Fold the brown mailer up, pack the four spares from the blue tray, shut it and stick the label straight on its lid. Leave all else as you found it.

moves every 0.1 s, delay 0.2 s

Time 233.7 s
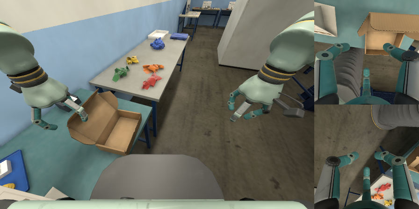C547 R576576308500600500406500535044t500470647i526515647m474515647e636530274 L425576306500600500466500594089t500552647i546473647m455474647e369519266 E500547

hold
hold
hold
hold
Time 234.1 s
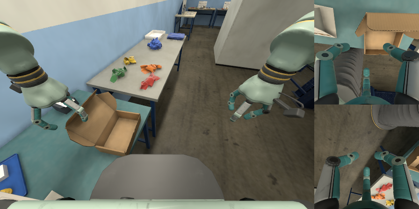C547 R575576308500600500406500535044t500470647i526515647m474515647e635530274 L425576306500600500466500594089t500552647i546473647m455474647e368519265 E500547

hold
E504500
E522500
E551501
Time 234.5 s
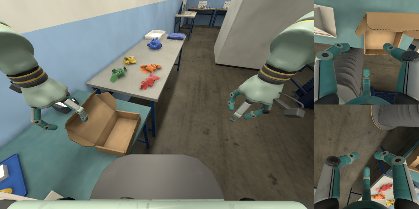C547 R575576308500600500406500535044t500470647i526515647m474515647e636530274 L425576306500600500466500594089t500552647i546473647m455474647e369519265 E500547

E584501
E615501
E637502
E648502
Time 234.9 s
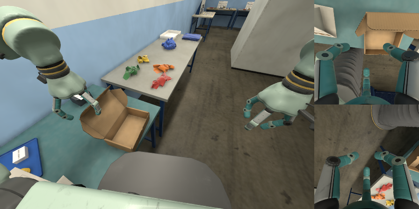C547 R591576290500600500416500555044t500470647i526515647m474515647e642530243 L444576321500600500488500599089t500552647i546473647m455474647e380519294 E513547

E648502
E636502
E614501
E582501
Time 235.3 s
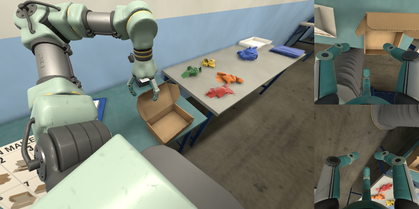C548 R609576227500600500464500593044t500470647i526515647m474515647e623530160 L508576338500600500548500588089t500552647i546473647m455474647e440519354 E549548

hold
hold
hold
hold
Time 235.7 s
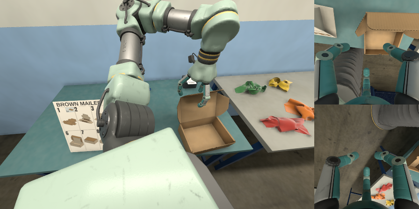C548 R602576191500600500498500600044t500470647i526515647m474515647e592530123 L544576330500600500575500566089t500552647i546473647m455474647e485519368 E568548

hold
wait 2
L486502518501504500500e484518506
L474506536502508500500e468536510
L462509552502511501500e452551512
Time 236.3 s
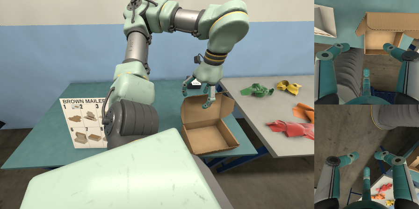C548 R601576190500600500499500600044t500470647i526515647m474515647e591530122 L545576330500600500576500565089t500552647i546473647m455474647e486520368 E569548

L457510558502512501500e450556508
L456511560503513501500e451559504
L456511560503513501500
L456511559503513502500
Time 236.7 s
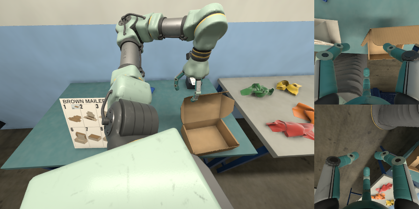C548 R601576190500600500499500600044t500470647i526515647m474515647e591530122 L535579345500600502583499556089t500552647i545473647m455474647e470537371 E569548

L456511558503513502500
L456512558503513502500e465541490
L456512558503513502500e463527487
L453515557503513503500e460515484
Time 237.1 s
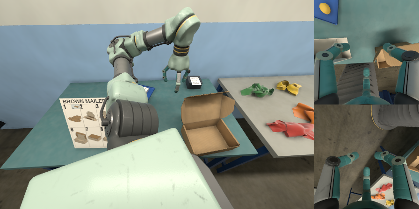C548 R601576190500600500499500600044t500470647i526515647m474515647e591530122 L522582364499600505590498544089t500552647i545473647m455474647e458554369 E569548

L451518555503513503500e460507482
L450523552504513503500e459503480
L449527549504513502500e462502479
L449530546504513502500e464498479
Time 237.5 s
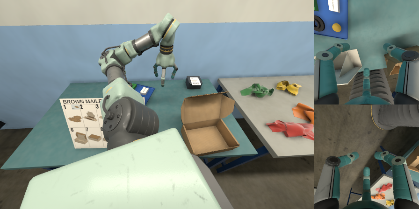C548 R601576190500600500499500600044t500470647i526515647m474515647e591530122 L509588382498600507595499531089t500552647i545473647m455474647e445559364 E569548

L449532545504513502500e466493479
L449533544504513502500e470493480
L450532543503513502500e476497483
L450532543503512502500e483501487
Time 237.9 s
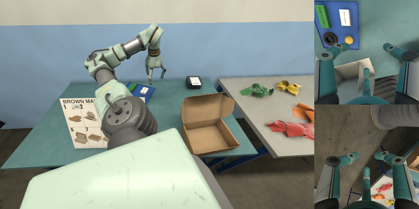C548 R601576190500600500499500600044t500470647i526515647m474515647e591530122 L493598397497599510599501517089t500552647i545473647m455474647e434558357 E569548

L450533543503512502500e488506490
L450533543503513503500e493507494
L449533543503513503500e496510495
L449534542503513503500
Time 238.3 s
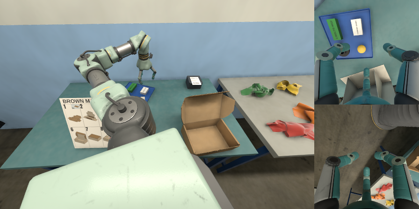C548 R601575190500600500499500600044t500470647i526515647m474515647e591530122 L478608411497599513600503504089t500552647i545473647m455474647e430558354 E569548

L449533543503513503500
L450534542503513503500
L450533543503513503500
L451533543503513503500e522511514
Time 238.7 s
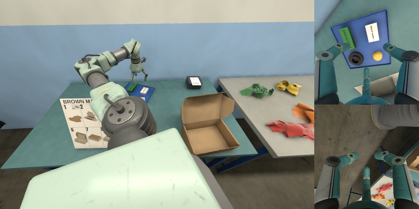C548 R601576190500600500499500600044t500470647i526515647m474515647e591530122 L463620425496599515599506490089t500552647i545473647m455474647e431561354 E569548

L453531541503512503500
L465522530503509502500
hold
hold
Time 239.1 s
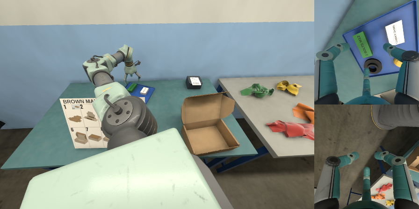C548 R602576190500600500499500600044t500470647i526515647m474515647e591530122 L448631438495598518597509476089t500552647i545473647m455474647e439564359 E569548

hold
hold
L499498499
hold
